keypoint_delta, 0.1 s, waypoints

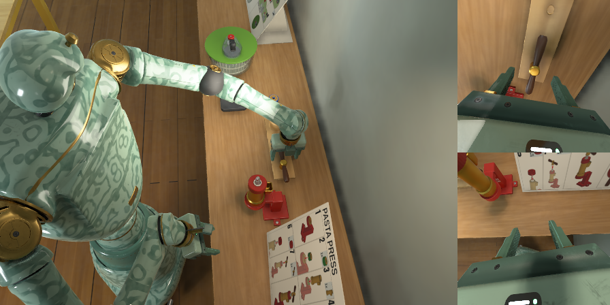R -54 1022 321, 55 82 13, 24 0 -97, 60. L 195 1111 659, -1 100 1, 100 1 9, 76. Camera 1198, -1 85 52, 100 1 0

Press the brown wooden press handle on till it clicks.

R501500499499501500499501500 L500510500470500497530500503
